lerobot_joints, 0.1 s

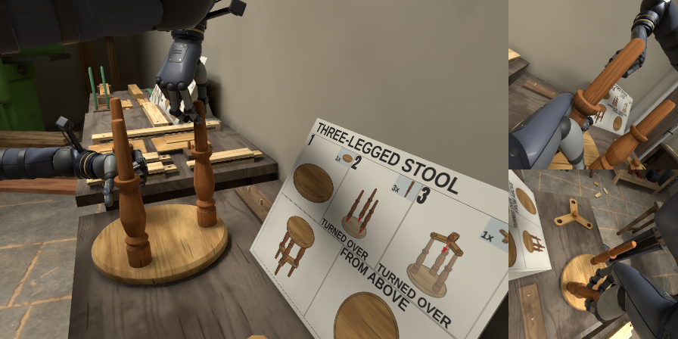R joints 95 4 -89 71 104 -105 -142, 521 27 276, 31 20 -93, -79 -49 -37, 13, tips 15 33 123, 25 63 125, 1 57 122, -10 40 63, -21 39 57. L joints -17 31 -15 116 114 -28 -12, 394 72 154, 1 -99 -12, -99 1 -16, 36, tips -26 17 107, 20 -35 73, 6 -32 77, -8 -25 78, -19 -29 83. Torso joints 698. Base. Camera 260 -635 437, 47 80 -37, 86 -51 -2
{"right_j1.pos": 95.0, "right_j2.pos": 3.7, "right_j3.pos": -88.8, "right_j4.pos": 71.3, "right_j5.pos": 103.7, "right_j6.pos": -105.2, "right_j7.pos": -142.5, "right_grip.pos": 13, "right_thumb_x.pos": 14.6, "right_thumb_y.pos": 32.8, "right_thumb_z.pos": 123.3, "right_index_x.pos": 24.6, "right_index_y.pos": 63.4, "right_index_z.pos": 124.7, "right_middle_x.pos": 0.7, "right_middle_y.pos": 57.3, "right_middle_z.pos": 122.0, "right_ring_x.pos": -10.0, "right_ring_y.pos": 40.0, "right_ring_z.pos": 62.9, "right_little_x.pos": -21.0, "right_little_y.pos": 38.9, "right_little_z.pos": 56.8, "left_j1.pos": -16.9, "left_j2.pos": 30.7, "left_j3.pos": -14.5, "left_j4.pos": 115.5, "left_j5.pos": 114.4, "left_j6.pos": -28.4, "left_j7.pos": -12.4, "left_grip.pos": 37, "left_thumb_x.pos": -26.4, "left_thumb_y.pos": 17.1, "left_thumb_z.pos": 107.2, "left_index_x.pos": 19.9, "left_index_y.pos": -34.9, "left_index_z.pos": 73.1, "left_middle_x.pos": 5.6, "left_middle_y.pos": -31.9, "left_middle_z.pos": 76.7, "left_ring_x.pos": -7.6, "left_ring_y.pos": -25.1, "left_ring_z.pos": 77.9, "left_little_x.pos": -18.9, "left_little_y.pos": -29.2, "left_little_z.pos": 83.5, "t1.pos": 698.1, "forward.pos": 0.0, "left.pos": 0.0, "turn_left.pos": 0.0}

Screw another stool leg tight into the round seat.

{"right_j1.pos": 95.4, "right_j2.pos": 4.5, "right_j3.pos": -89.1, "right_j4.pos": 70.1, "right_j5.pos": 108.0, "right_j6.pos": -99.9, "right_j7.pos": -115.8, "right_grip.pos": 0, "right_thumb_x.pos": 20.6, "right_thumb_y.pos": 72.8, "right_thumb_z.pos": 100.3, "right_index_x.pos": 20.2, "right_index_y.pos": 42.0, "right_index_z.pos": 115.7, "right_middle_x.pos": 5.7, "right_middle_y.pos": 46.3, "right_middle_z.pos": 116.0, "right_ring_x.pos": -10.0, "right_ring_y.pos": 40.1, "right_ring_z.pos": 60.5, "right_little_x.pos": -20.0, "right_little_y.pos": 40.0, "right_little_z.pos": 54.4, "left_j1.pos": -17.0, "left_j2.pos": 30.4, "left_j3.pos": -14.4, "left_j4.pos": 115.5, "left_j5.pos": 114.5, "left_j6.pos": -28.5, "left_j7.pos": -12.7, "left_grip.pos": 37, "left_thumb_x.pos": -26.8, "left_thumb_y.pos": 17.0, "left_thumb_z.pos": 107.1, "left_index_x.pos": 20.0, "left_index_y.pos": -35.5, "left_index_z.pos": 70.4, "left_middle_x.pos": 5.3, "left_middle_y.pos": -32.5, "left_middle_z.pos": 71.8, "left_ring_x.pos": -8.0, "left_ring_y.pos": -25.1, "left_ring_z.pos": 71.9, "left_little_x.pos": -17.4, "left_little_y.pos": -29.8, "left_little_z.pos": 83.3, "t1.pos": 694.6, "forward.pos": 0.0, "left.pos": 0.0, "turn_left.pos": 0.0}
